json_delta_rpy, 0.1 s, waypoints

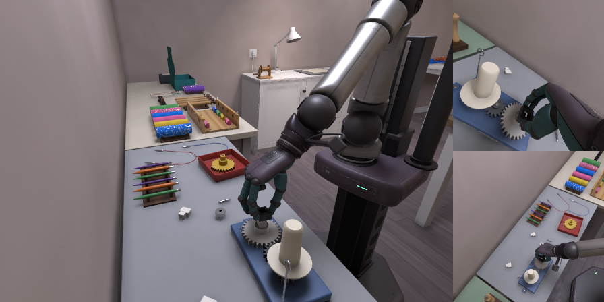R 542 55 82, 12 6 -99, 96 -28 9, 25, tips 15 26 124, 23 66 126, 6 66 125, -10 43 56, -22 41 51. Camera 858 360 435, -53 -73 -43, -81 59 -1

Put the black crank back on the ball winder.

{"arm": {"position": {"x": 0.4, "y": 0.3, "z": -3.8}, "rotation": {"roll": 0.1, "pitch": -0.3, "yaw": 0.0}, "grip": 0.11, "thumb": {"thumb_x": 2.5, "thumb_y": 20.7, "thumb_z": -5.9}, "index": {"index_x": -1.3, "index_y": -11.4, "index_z": -3.1}, "middle": {"middle_x": -0.3, "middle_y": -10.4, "middle_z": -3.9}, "ring": {"ring_x": -0.1, "ring_y": -0.6, "ring_z": 0.2}, "little": {"little_x": 0.6, "little_y": -0.5, "little_z": 0.4}}}
